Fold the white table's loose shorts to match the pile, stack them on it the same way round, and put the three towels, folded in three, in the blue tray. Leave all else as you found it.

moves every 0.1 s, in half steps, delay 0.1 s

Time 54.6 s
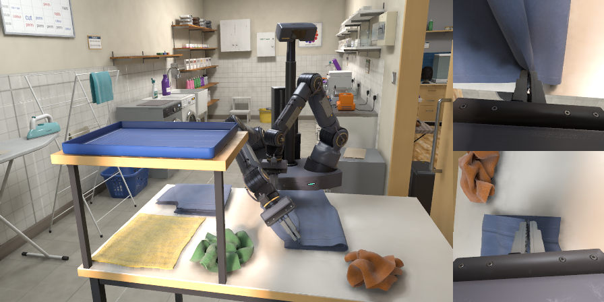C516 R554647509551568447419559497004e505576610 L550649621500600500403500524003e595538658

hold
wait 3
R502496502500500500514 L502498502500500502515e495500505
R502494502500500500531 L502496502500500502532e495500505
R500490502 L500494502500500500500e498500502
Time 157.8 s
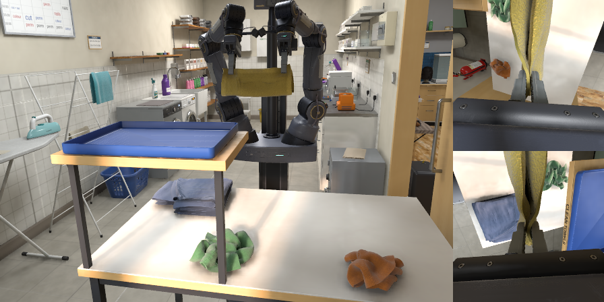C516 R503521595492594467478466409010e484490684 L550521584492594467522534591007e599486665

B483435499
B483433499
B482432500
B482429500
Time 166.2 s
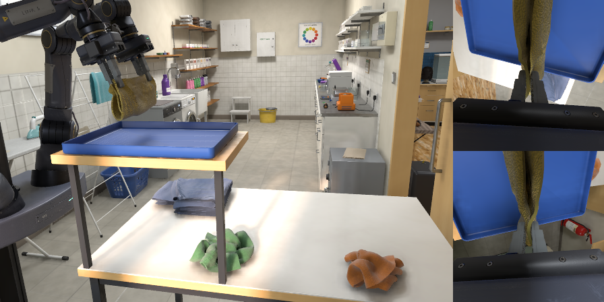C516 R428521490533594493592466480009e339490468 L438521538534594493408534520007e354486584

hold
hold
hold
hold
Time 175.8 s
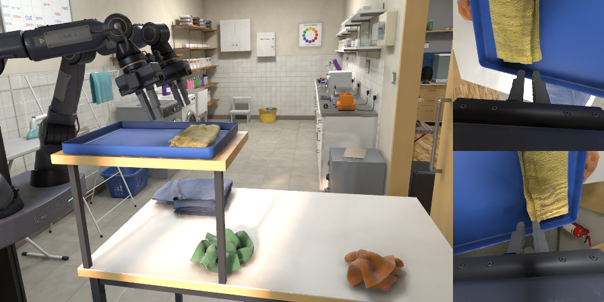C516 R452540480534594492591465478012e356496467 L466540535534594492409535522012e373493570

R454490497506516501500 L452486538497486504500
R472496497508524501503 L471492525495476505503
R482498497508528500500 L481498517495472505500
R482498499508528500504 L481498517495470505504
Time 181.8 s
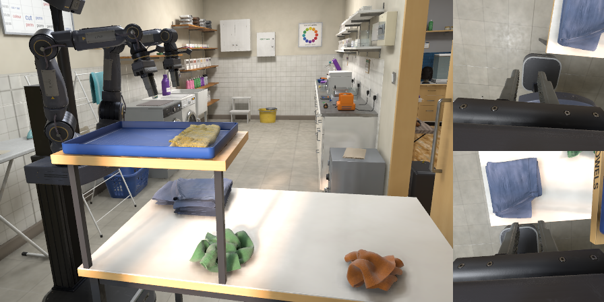C516 R431538601525597493477499403029e339489591 L441539693508600498477500403029e363485720

B497522499
B498514500
B499507500
B500504497
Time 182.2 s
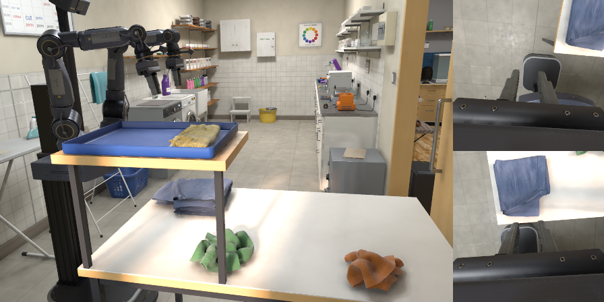C516 R432538610525597493477499403029e340489601 L443539703508600498477500403029e364485730

B501506491
B501511484
B500518477
B500523471
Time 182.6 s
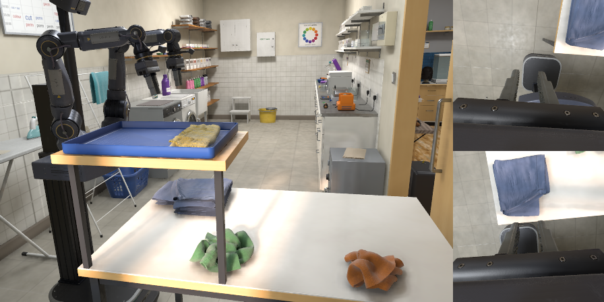C516 R431539609525597493474500403029e339489603 L444539702508600498474500403029e366485732

B501528464
B502533457
B502537452
B503541447
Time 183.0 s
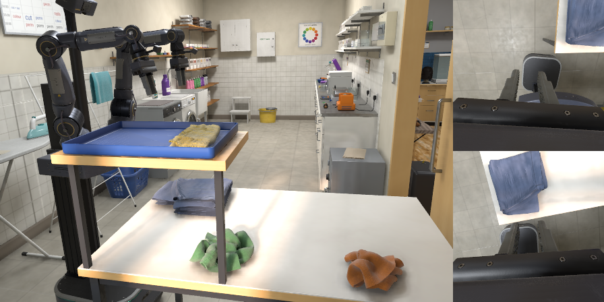C516 R427539611524597491465500407029e335489614 L449539701508600497464500407029e375485739

B503545440
B503549435
B504552432
B505556427
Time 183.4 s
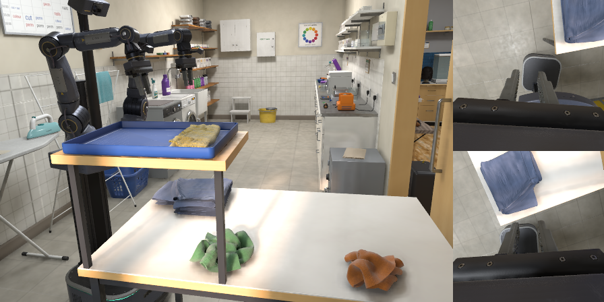C516 R420539613522597487449500414029e329489631 L457539698507600496449500414029e390485748

B505558424
B505562419
B505563417
B505564416
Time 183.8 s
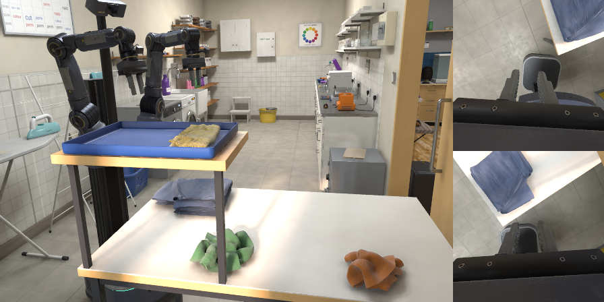C516 R411539617519597482431500428029e328489655 L467539692506600494431500428029e413485755

B506564417
B506567413
B506565415
B506565414
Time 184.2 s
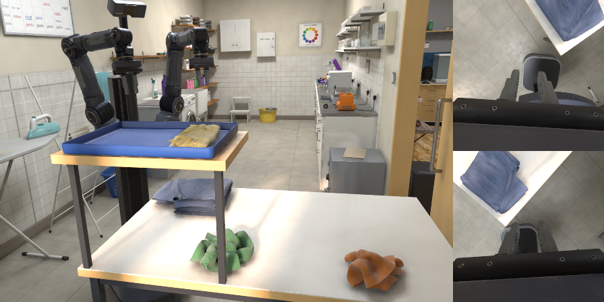C516 R404538624514597478415500447029e332489682 L476539683505600493415500447029e440485757

B506564415
B506564416
B505563417
B505560421
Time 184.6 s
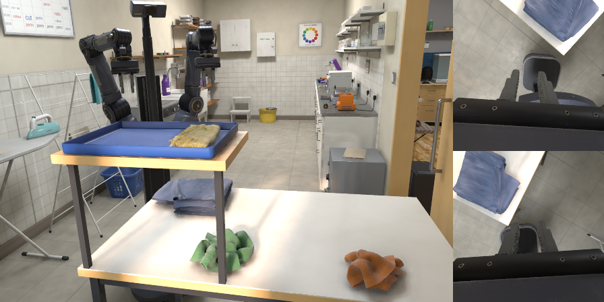C516 R397539633507597475404500470029e343489707 L482539671503600492404500471029e466485753

B505558424
B504555428
B503551433
B503549435
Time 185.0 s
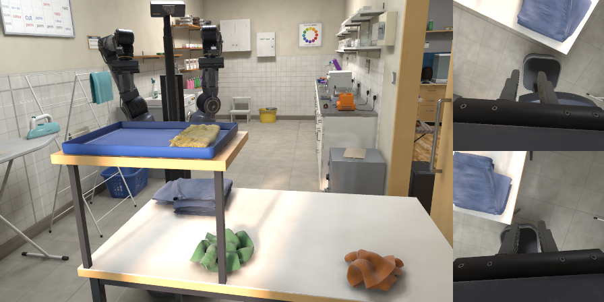C516 R395538642502597474400500493029e358489727 L486539660501600492400500493029e488485743

B503546441
B503542446
B502537452
B502532458
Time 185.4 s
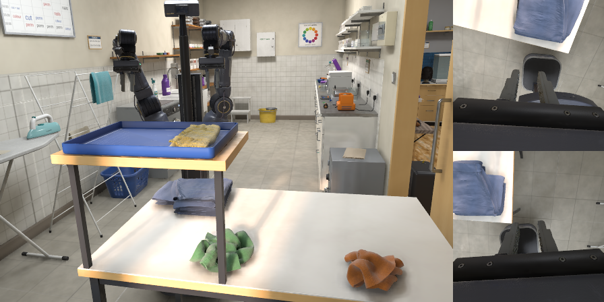C516 R393538649497597474401500511029e372489739 L487539651499600492401500511029e503485732

B501527464
B501523470
B501517477
B501512484
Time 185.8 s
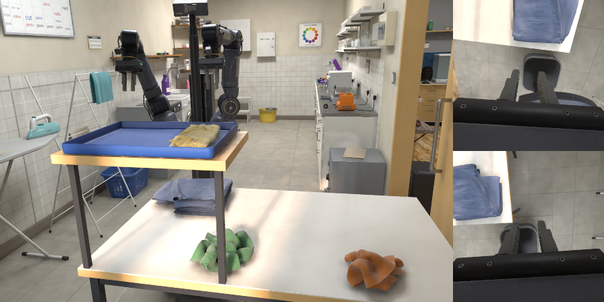C516 R393539654494597475402500522029e382489746 L486539645498600492402500522029e512485724

B500506492
B500504497
B501506500
B503513500
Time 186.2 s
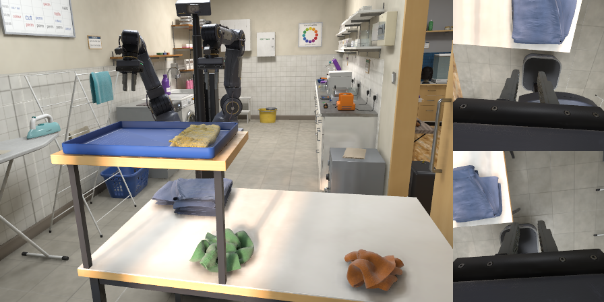C516 R393539655493597475403500525029e385489747 L486539643498600492403500525029e514485722

B506522500
B508529500
L506500499 B510537500
B511542500
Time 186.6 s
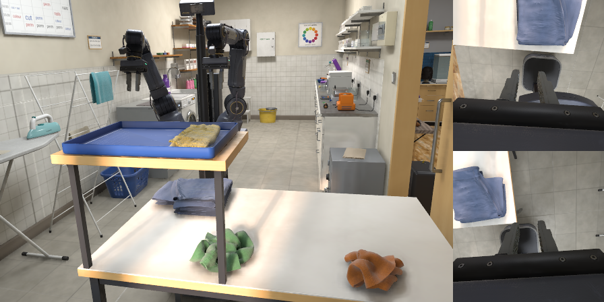C516 R400539651494597475403500525029e393489743 L493539639498600492403501525029e522485717

B512548500
B514554500
B515559499
B516563499
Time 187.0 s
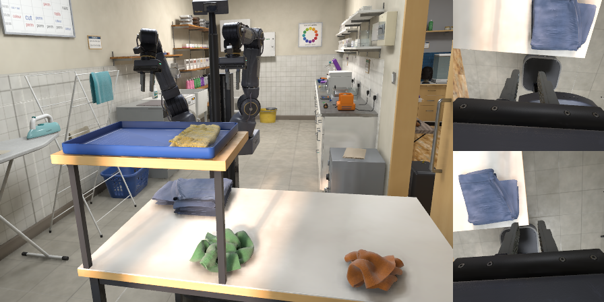C516 R418539641493597475403500525029e411489733 L511539629498600492403501525029e540485707

B517566500
B518569500
B519571500
B518570499
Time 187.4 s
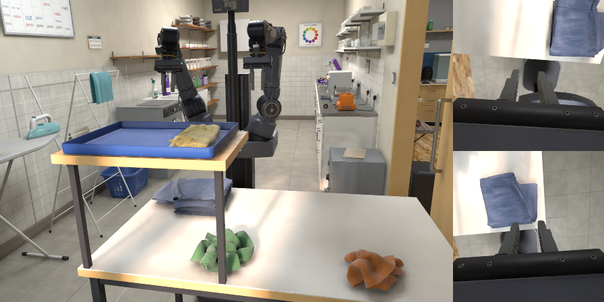C516 R444539628493597475403500525029e436489719 L536539616498600492403500525029e565485694

B518570500
B518569500
B518568500
B517565499
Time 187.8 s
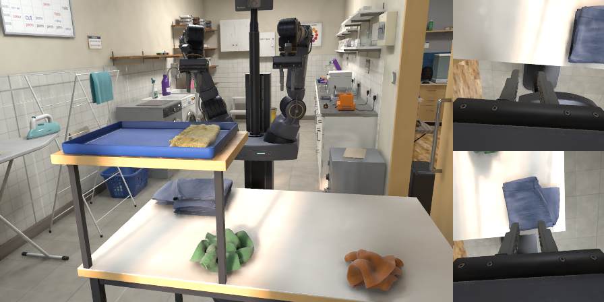C516 R471538613493597475403500525029e463489705 L563539601498600492403500525029e592485679

B516561499
B514557500
B513552500
B512546500
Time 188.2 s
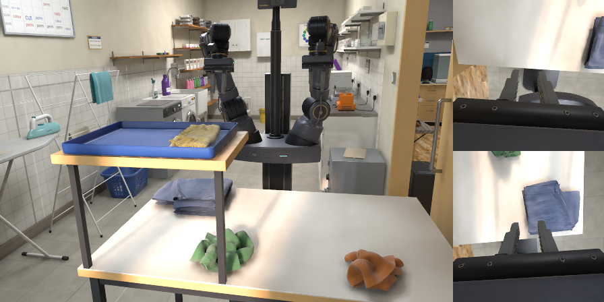C516 R495539599493597475403500525029e487489691 L588539587498600492403500525029e616485665

B511540500
B509534500
B507526499
B504518500
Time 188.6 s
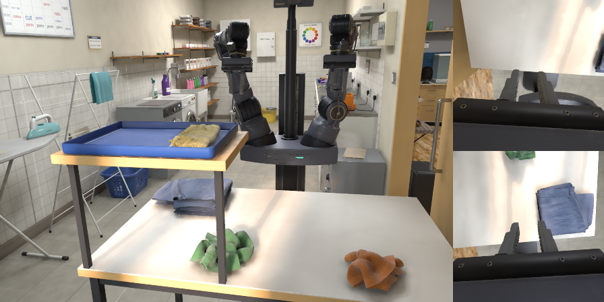C516 R511539590493597475403499525029e503489683 L604539578498600492403500525029e632485656

B503511500
hold
hold
hold
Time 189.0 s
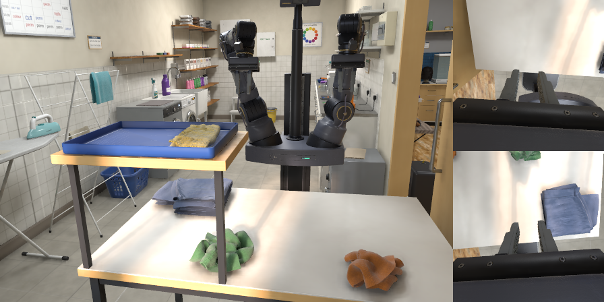C516 R516538588493597475403499525029e508489680 L608539576498600492403500525029e637485654

hold
hold
hold
hold
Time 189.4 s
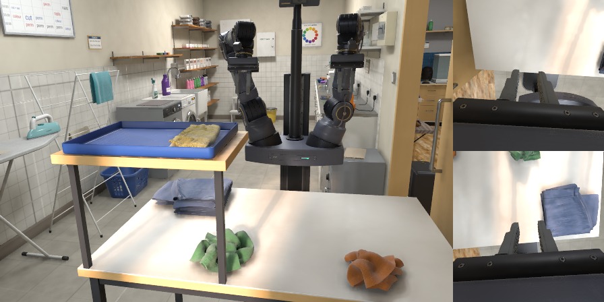C516 R516539588493597475403500525029e508489680 L608539576498600492403500525029e637485654

R500504502502496500500 L500502502500502502500
R500510500502492502500 L500506500497504504503
R500516498503488505500 L500510498497508504500
R500522498505484505500 L501512496497510506500
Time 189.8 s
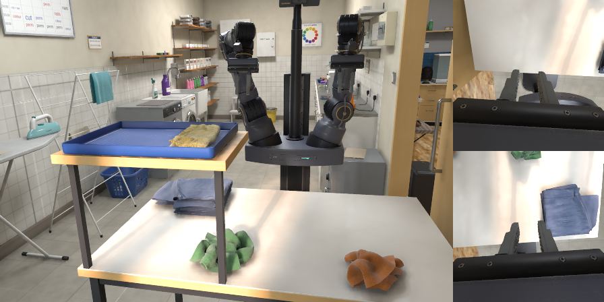C516 R515540588493597476403499522029e508489679 L608540575497600491404499526029e638485654

R499532496507478507500 L499516494495514507500
R499538494509474508500 L499520494494516509504
R499540494510470510500 L497522493494518511500
R499540494510470510500 L498524491494518511500
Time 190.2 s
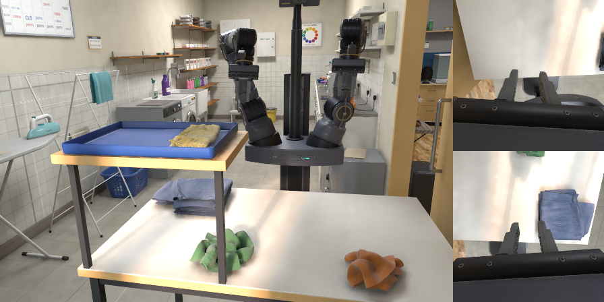C516 R515546586492597479400493507029e508489676 L607543574491599489407496536033e641486654

R497542493510470510500 L500526492494520511500
R498542491511470508500 L498524491494520511500
R498542491509470508500 L498522491492518511500
R497542493508470510500 L497524493492518511503
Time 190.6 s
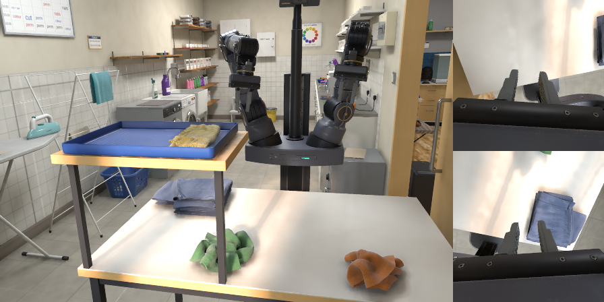C516 R515555584489598485402486484029e509490670 L607549571481597486413490549033e645486653

R497540493508470510500 L499522494494518511500
R497542493510470510500 L497522493493520513500
R498542491510470510500 L498524491494520511500
R498542491510470510500 L499524494494518511500
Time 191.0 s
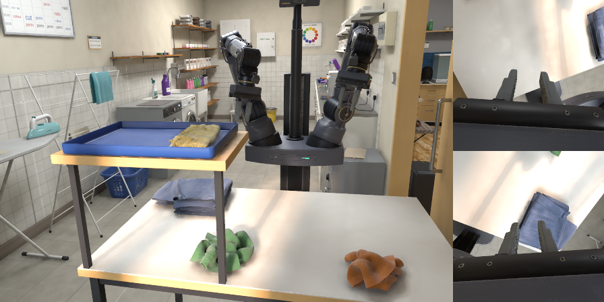C516 R514565582485598489410482462029e509492665 L606554569471594485422486561036e647487652

R498542491511470508500 L497524493494518511500
R497540493511470508500 L497522493494518511500
R497540493508470510500 L497522493492518511503
R496540491508470510500 L497522493492520511500
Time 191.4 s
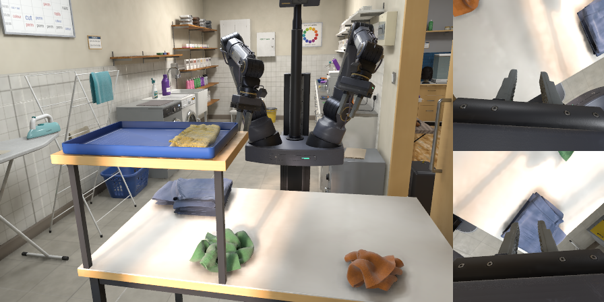C516 R514574580480598493422480441029e510494658 L606560567462591485433483572036e646487650

R498540491510470510500 L499524494494520511500
R496542491510470510500 L497522493494518511505
R496542491510468510500 L497524493494518511500
R498540491509470508500 L497522495494518511500
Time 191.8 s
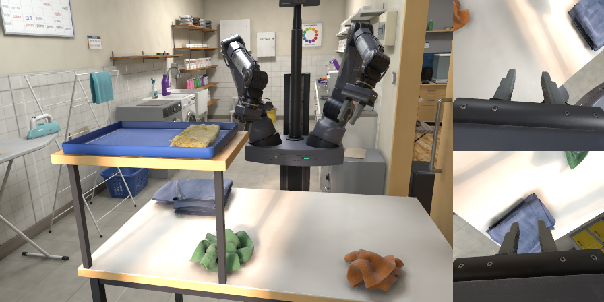C516 R513583578474596495439480423029e510497651 L605565565452587487445482582041e644487646

R498542491509470508500 L499524494494520511500
R496542491510470510500 L499522494492520511500
R494540489510470510500 L499522494492518511500
R494538487508470510500 L499522496494518511503
